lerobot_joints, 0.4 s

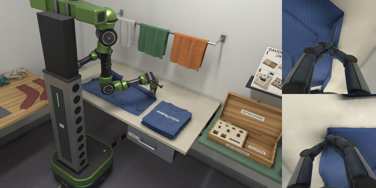R joints 36 -6 106 34 -59 135, 476 -424 868, 21 -1 -98, -98 -4 -21, 0, tips 0 -7 145, 12 4 147, -12 5 147. L joints -27 -9 121 -24 -65 -151, 473 79 938, 22 -1 -98, 98 2 22, 0, tips 0 5 145, 12 0 146, -12 -5 147. Torso joints 681. Base. Camera -968 -1091 1854, 74 41 -53, 53 -85 8
{"right_j1.pos": 36.0, "right_j2.pos": -5.7, "right_j3.pos": 106.3, "right_j4.pos": 33.6, "right_j5.pos": -59.3, "right_j6.pos": 135.1, "right_grip.pos": 0, "right_thumb_x.pos": 0.0, "right_thumb_y.pos": -7.3, "right_thumb_z.pos": 145.5, "right_index_x.pos": 11.5, "right_index_y.pos": 4.3, "right_index_z.pos": 146.8, "right_middle_x.pos": -11.5, "right_middle_y.pos": 5.2, "right_middle_z.pos": 147.3, "left_j1.pos": -27.4, "left_j2.pos": -9.4, "left_j3.pos": 121.4, "left_j4.pos": -24.2, "left_j5.pos": -64.6, "left_j6.pos": -150.8, "left_grip.pos": 0, "left_thumb_x.pos": 0.0, "left_thumb_y.pos": 5.3, "left_thumb_z.pos": 145.0, "left_index_x.pos": 11.5, "left_index_y.pos": 0.2, "left_index_z.pos": 145.6, "left_middle_x.pos": -11.5, "left_middle_y.pos": -5.0, "left_middle_z.pos": 146.7, "t1.pos": 681.4, "forward.pos": 0.0, "left.pos": 0.0, "turn_left.pos": 0.0}

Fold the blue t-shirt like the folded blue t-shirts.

{"right_j1.pos": 40.6, "right_j2.pos": -11.0, "right_j3.pos": 108.7, "right_j4.pos": 42.5, "right_j5.pos": -56.3, "right_j6.pos": 125.4, "right_grip.pos": 0, "right_thumb_x.pos": 0.0, "right_thumb_y.pos": 8.8, "right_thumb_z.pos": 137.4, "right_index_x.pos": 11.5, "right_index_y.pos": -8.4, "right_index_z.pos": 140.3, "right_middle_x.pos": -11.5, "right_middle_y.pos": -8.4, "right_middle_z.pos": 140.8, "left_j1.pos": -35.6, "left_j2.pos": -21.9, "left_j3.pos": 127.4, "left_j4.pos": -35.5, "left_j5.pos": -58.7, "left_j6.pos": -137.7, "left_grip.pos": 0, "left_thumb_x.pos": 0.0, "left_thumb_y.pos": -9.5, "left_thumb_z.pos": 137.3, "left_index_x.pos": 11.5, "left_index_y.pos": 10.0, "left_index_z.pos": 140.7, "left_middle_x.pos": -11.5, "left_middle_y.pos": 8.9, "left_middle_z.pos": 140.4, "t1.pos": 681.4, "forward.pos": -0.1, "left.pos": 0.0, "turn_left.pos": 0.0}
